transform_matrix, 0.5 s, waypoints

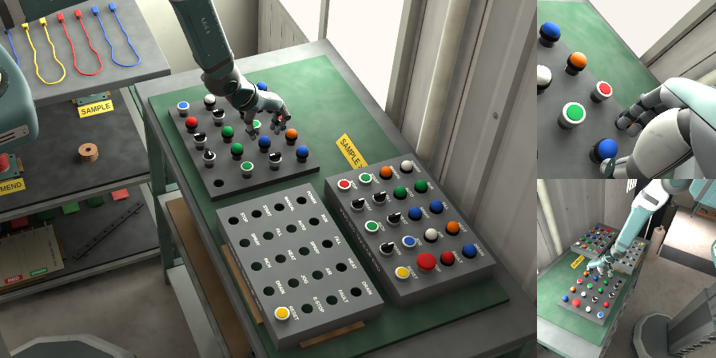R 645 -29 89, -1 0 -100, 100 -7 -1, 40, tips 15 19 125, 21 74 126, 4 75 126. Camera -113 -1072 1276, 41 56 -72, 82 -58 2
matrix: 0.075 0.997 -0.007 0.645 0.997 -0.075 -0.001 -0.029 -0.002 -0.007 -1.000 0.089; gripper: 0.040; thumb: 0.015 0.019 0.125; index: 0.021 0.074 0.126; middle: 0.004 0.075 0.126

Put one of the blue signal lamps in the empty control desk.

matrix: 0.076 0.997 0.002 0.645 0.997 -0.076 -0.001 -0.028 -0.001 0.002 -1.000 0.061; gripper: 0.041; index: 0.021 0.075 0.125; middle: 0.004 0.075 0.125
